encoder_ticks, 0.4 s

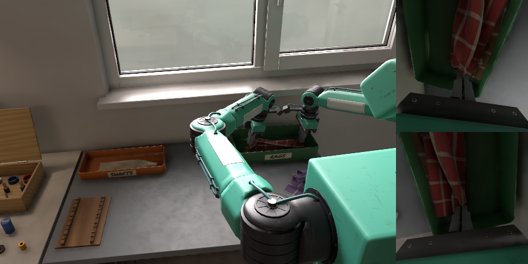R joints 85 20 -94 59 86 -74 -48, 781 -144 59, 13 6 -99, 99 -5 13, 2. L joints 85 10 -92 55 75 -83 -45, 780 78 81, 18 14 -97, -98 6 -17, 2. Torso joints 577. Base. Camera -316 417 829, 85 -10 -52, -14 -99 -4
3011,2279,975,2719,3030,1207,1502,2,3018,2162,997,2679,2899,1101,1530,2,577,0,0,2048

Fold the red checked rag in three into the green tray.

3053,2322,984,2827,2997,1217,1572,4,3076,2182,983,2728,2905,1081,1555,2,575,0,0,2048
